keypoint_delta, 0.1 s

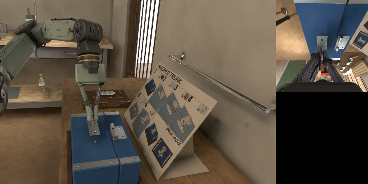R -104 311 556, 15 89 -42, 95 -2 30, 3. Base. Camera 1298, 4 38 93, 100 -10 0

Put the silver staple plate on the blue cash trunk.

R504513494502498496494498493 B500500500
